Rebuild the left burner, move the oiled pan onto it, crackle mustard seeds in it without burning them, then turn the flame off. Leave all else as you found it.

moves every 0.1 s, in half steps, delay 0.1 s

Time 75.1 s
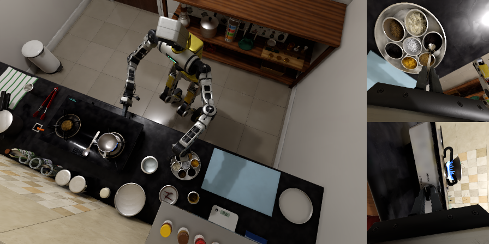C570 R393812373483523404496403477015e399815496 L506803303521598505477499597008e538756357

L498538496497502514500
L500528498493500528500
L504522498491500536500
L502520498491500536500
L502516498493500536500
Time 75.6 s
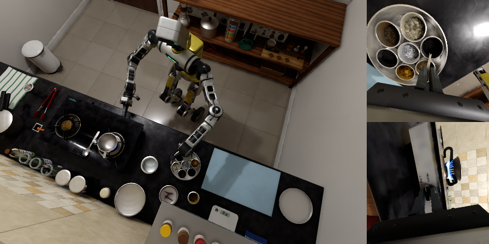C570 R393812373483523404496403477015e399815496 L505811303505600501478500598008e548760358

L504510500493500538500
L508504500491500538500
L510498500491500536500
L510496500493500536500
L508496500493500536500
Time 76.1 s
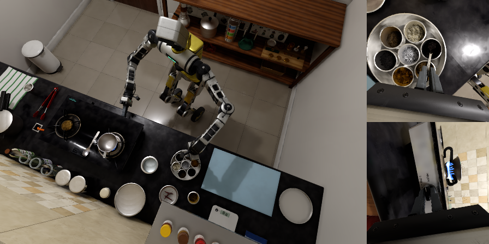C570 R393812373483523404496403477015e399815496 L507812304469595493478500598008e566764364

L508496500493500536500
L508494500493500538500
L510492500491500536500
L512484500491500534500
L514468501495500524500
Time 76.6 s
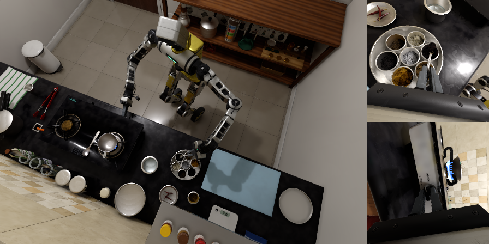C570 R393812373483523404496403477015e399815496 L509810304442580487478500598008e579764372

L514458501499500514500
L508470500500500506500
hold
L500502498
L500502498
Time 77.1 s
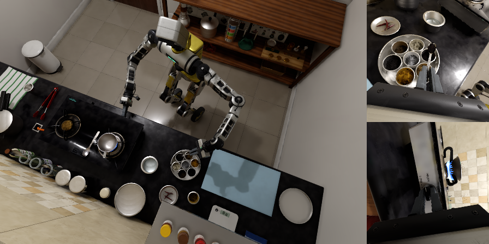C570 R393812373483523404496403477015e399815496 L512803305432572485478500598008e583763376

hold
hold
L500504496
L500506494
hold
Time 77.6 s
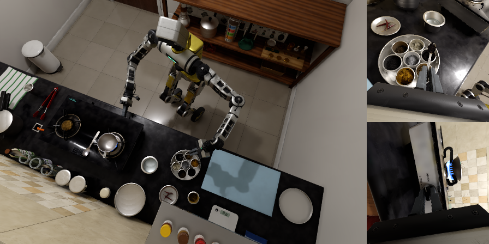C570 R393812373483523404496403477015e399815496 L512803304433572485478500598008e583763376

hold
L500502498
hold
L490496498
L472486501
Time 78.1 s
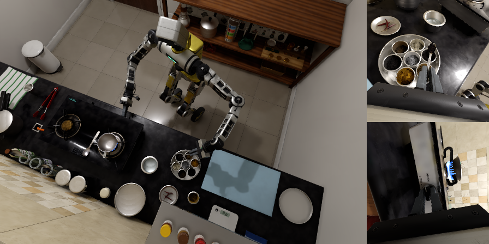C570 R393812373483523404496403477015e399815496 L512803304433572485478500598008e583763376

L448474506
L430464507
L420458509
L418458509
L418456509e459492470
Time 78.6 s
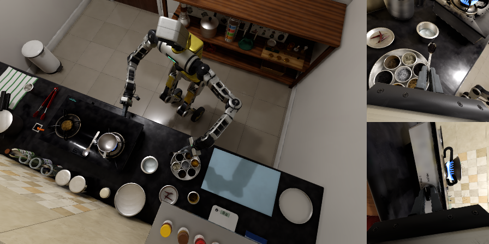C570 R393812373483523404496403477015e399815496 L495794306433572485478500598008e577763371

L416456509e457488470
L416458509e451488472
Re496494492 L414462509e447490472
L414464507e441486474
L412470509
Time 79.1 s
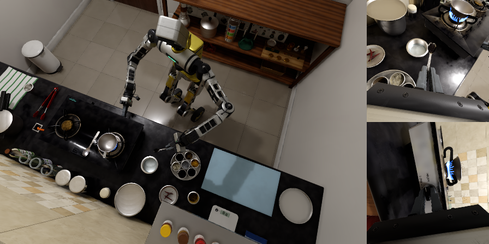C570 R393812373483523404496403477015e399814496 L473782310433572485478500598008e565761364

L412476509
L412482509498500502500
L414488509
L416494509
L416496509
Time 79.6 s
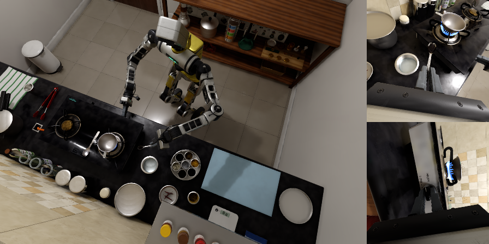C570 R393812373483523404496403477015e398814496 L450777313432572485478500598008e547758358

L414500509
L414504509
L414506509
L414504509
L414504509
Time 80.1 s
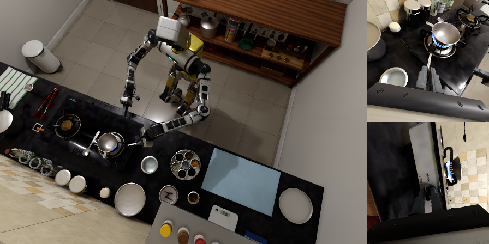C570 R393812373483523404496403477015e398814496 L429777316432572485478500598008e528756357

L414506509
L414506509
L422504507
L434502505
L454502504
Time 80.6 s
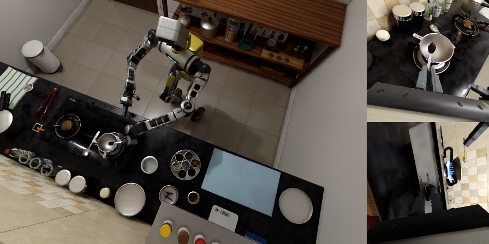C570 R393812373483523404496403477015e398814496 L405777319432572485478500598008e505754362

L478502501
hold
hold
hold
L500504496494502496500
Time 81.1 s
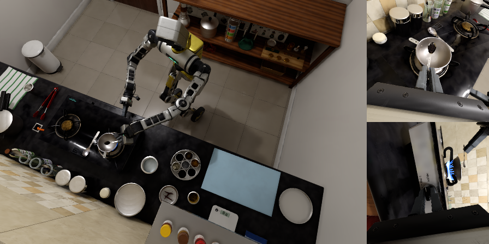C570 R393812373483523404496403477015e398814496 L401777320432572485478500598008e497753366

L500504496486504491500
L498502498479506485500
L498502496475508481500
L498504496473508479500
L498504496473508479500
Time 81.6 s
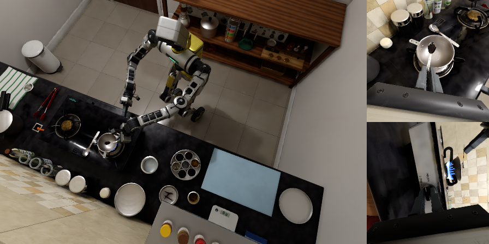C570 R393812373483523404496403477015e398814496 L400778319440576476484519597008e495751368

L498502496471508481500
L498502494471506481500
L498502494473506481500
L498502496473508479500
L500502496473508479500
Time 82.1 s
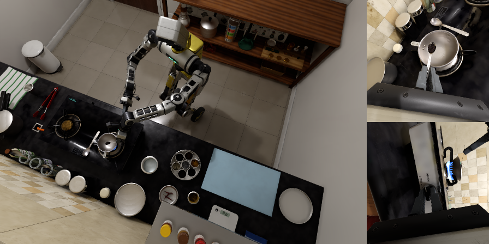C570 R393812373483523404496403477015e398814496 L400778319452577459496545589008e491748371

L498502496473508481500
L498500494473508481500
L496500494471508481500
L496500496471508481500
L498500496473506481500
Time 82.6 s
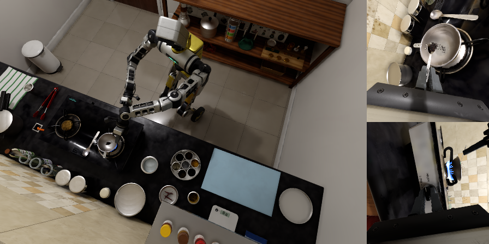C570 R393812373483523404496403477015e398814496 L399777318461573444511564576008e488746374

L498500496477506483500
L496500498483504487500
L500502496490502492500
hold
hold
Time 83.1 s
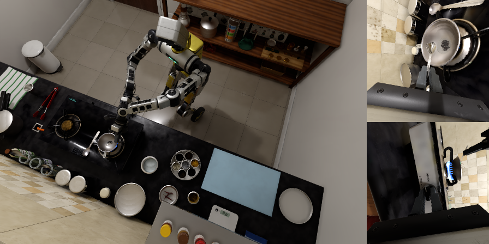C570 R393812373483523404496403477015e398814496 L398777318468567433524574562008e485746376

L500500498502500502500
L500500498508498506500
L502502498514496511500
L506502496523494515500
L506500498527494519500
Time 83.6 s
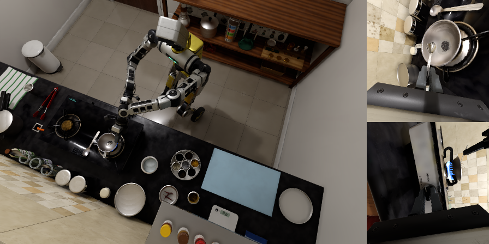C570 R393812373483523404496403477015e398814496 L399777318465569437518571568008e486746375

L506500498529494519500
L506502498529494519500
L506500498529492521500
L506498498527492521500
L506498498527492521500
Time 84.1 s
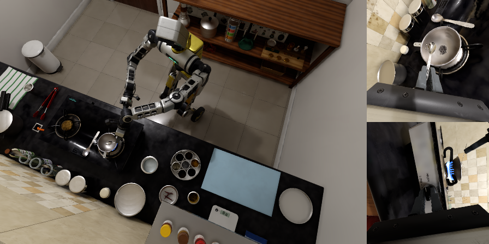C570 R393812373483523404496403477015e398814496 L400776318455576453502553585008e490746372

L506498498529494519500
L510498498529494519500
L516498497529492521500
L528500495529492521500
L538500495529494521500
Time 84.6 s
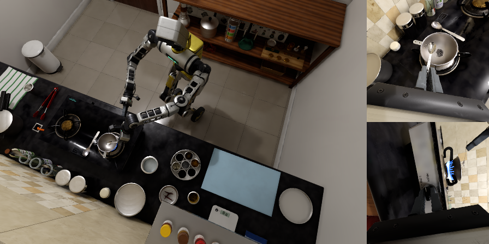C570 R393812373483523404496403477015e398814496 L403775318445577468489532594008e496748368

L548498492529494521500
L554498490527492519500
L550498492523494515500
L540498494519496513500
L522500495512498508500
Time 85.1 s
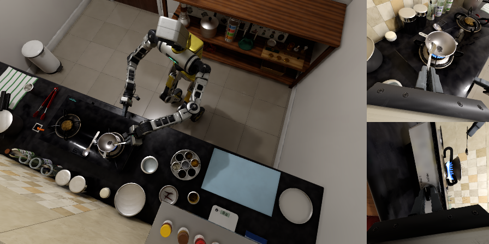C570 R393812373483523404496403477015e398814496 L416774317432572483479504598008e513753360

L508502496
hold
hold
hold
hold
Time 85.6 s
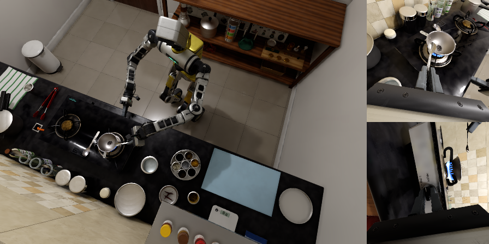C570 R393812373483523404496403477015e398814496 L418774317431571485479500598008e516754359

hold
hold
hold
hold
hold
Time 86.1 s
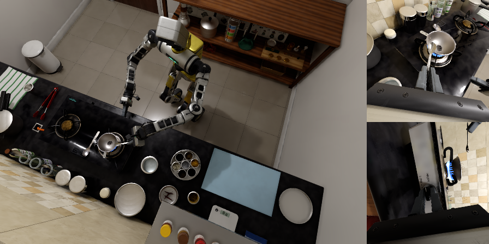C570 R393812373483523404496403477015e398814496 L418774316431571485479500598008e516754359

hold
hold
hold
hold
hold
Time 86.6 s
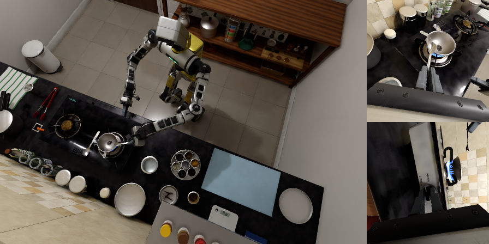C570 R393812373483523404496403477015e398814496 L418774317431571485479500598008e516754359

hold
hold
hold
hold
hold
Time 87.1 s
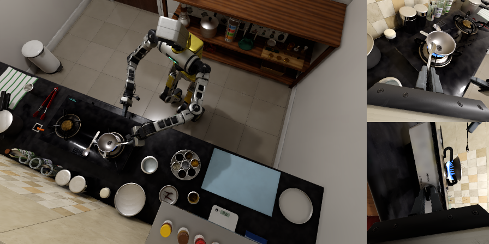C570 R393812373483523404496403477015e398814496 L418774317431571485479500598008e516754359

hold
hold
hold
hold
hold
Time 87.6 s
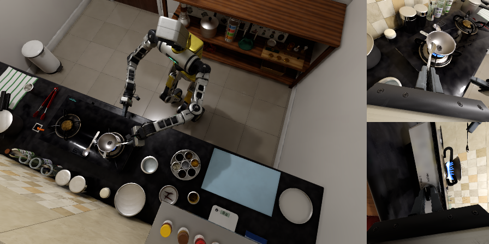C570 R393812373483523404496403477015e398814496 L418774317431571485479500598008e516754359

hold
hold
hold
hold
hold
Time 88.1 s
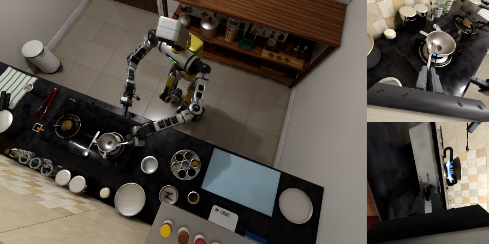C570 R393812373483523404496403477015e398814496 L418774316431571485479500598008e516754359

hold
hold
hold
hold
hold
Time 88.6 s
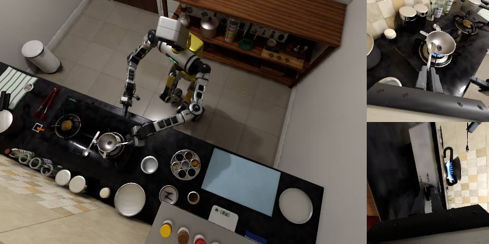C570 R393812373483523404496403477015e398814496 L418774316431571485479500598008e516754359

hold
hold
hold
hold
hold
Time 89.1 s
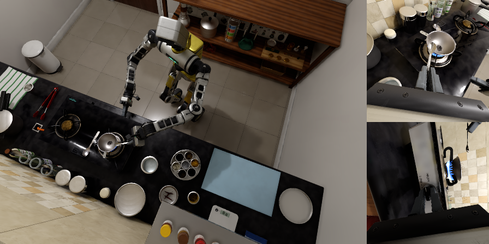C570 R393812373483523404496403477015e398814496 L418774316431571485479500598008e516754359

hold
hold
hold
hold
hold
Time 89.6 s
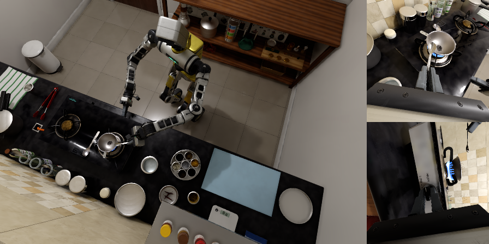C570 R393812373483523404496403477015e398814496 L418774316431571485479500598008e516754359

hold
hold
hold
hold
hold
